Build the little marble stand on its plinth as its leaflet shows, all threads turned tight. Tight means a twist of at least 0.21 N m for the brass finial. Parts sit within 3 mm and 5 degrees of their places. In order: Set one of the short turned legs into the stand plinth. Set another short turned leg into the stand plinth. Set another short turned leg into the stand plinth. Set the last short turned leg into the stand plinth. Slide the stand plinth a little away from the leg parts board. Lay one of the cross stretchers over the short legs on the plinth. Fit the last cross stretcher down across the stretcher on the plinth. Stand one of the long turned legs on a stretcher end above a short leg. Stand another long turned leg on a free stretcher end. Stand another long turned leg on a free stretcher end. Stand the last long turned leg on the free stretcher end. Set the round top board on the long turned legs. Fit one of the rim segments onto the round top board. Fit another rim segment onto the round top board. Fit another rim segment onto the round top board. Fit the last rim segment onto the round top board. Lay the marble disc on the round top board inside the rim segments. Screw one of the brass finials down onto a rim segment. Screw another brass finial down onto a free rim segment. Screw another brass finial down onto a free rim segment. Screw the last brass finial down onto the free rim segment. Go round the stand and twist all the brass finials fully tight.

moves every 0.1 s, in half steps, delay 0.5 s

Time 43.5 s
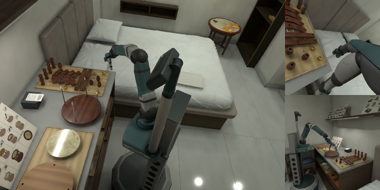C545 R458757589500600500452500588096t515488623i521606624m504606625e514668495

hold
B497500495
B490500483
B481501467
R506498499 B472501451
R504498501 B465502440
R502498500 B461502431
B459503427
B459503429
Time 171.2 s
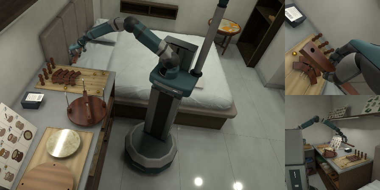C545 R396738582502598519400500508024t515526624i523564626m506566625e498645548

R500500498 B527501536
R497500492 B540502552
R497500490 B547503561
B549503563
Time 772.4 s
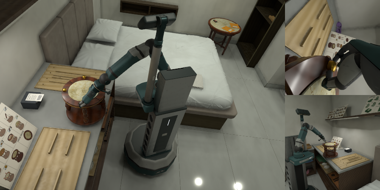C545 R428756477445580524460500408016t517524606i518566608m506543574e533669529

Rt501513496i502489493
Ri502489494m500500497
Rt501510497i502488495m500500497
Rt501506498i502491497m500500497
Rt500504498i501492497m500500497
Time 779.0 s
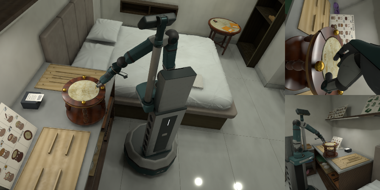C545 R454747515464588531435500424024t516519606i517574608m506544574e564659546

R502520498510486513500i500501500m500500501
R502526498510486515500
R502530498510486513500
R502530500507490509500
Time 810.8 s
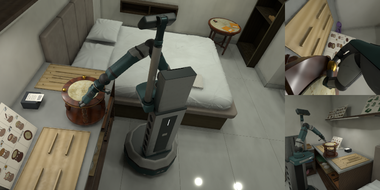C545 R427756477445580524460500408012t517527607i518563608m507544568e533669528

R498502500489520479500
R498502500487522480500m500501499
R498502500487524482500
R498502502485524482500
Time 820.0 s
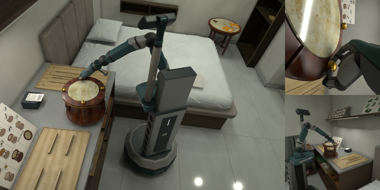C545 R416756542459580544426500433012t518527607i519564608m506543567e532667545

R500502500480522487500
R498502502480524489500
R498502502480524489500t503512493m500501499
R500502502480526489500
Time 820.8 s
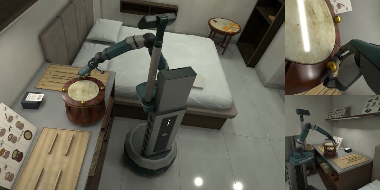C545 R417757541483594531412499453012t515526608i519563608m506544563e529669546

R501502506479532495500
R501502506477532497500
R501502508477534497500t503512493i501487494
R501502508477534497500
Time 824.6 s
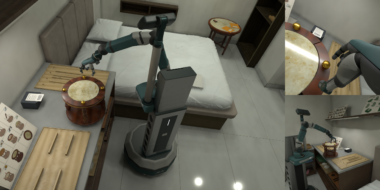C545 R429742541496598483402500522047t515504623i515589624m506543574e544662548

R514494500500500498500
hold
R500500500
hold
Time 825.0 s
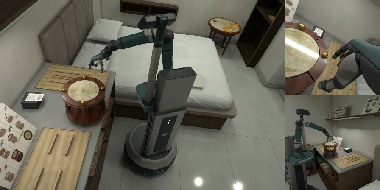C545 R444734542496598483403500522047t515504624i515590624m506543574e559659548

hold
hold
hold
hold
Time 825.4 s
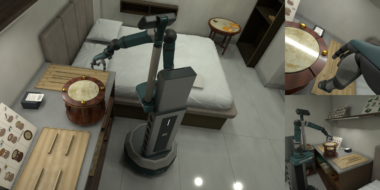C545 R445733542496598483403500523047t515504624i515590624m506543574e561659548

hold
hold
hold
hold
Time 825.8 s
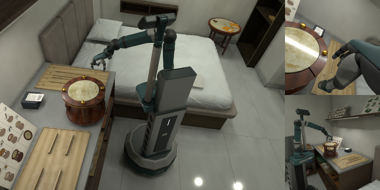C545 R445733542496598483403500523047t515504624i515590624m506543574e561659548

hold
hold
hold
hold
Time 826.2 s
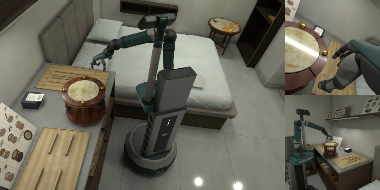C545 R445733542496598483403500523047t515504624i515590624m506543574e561659548

done
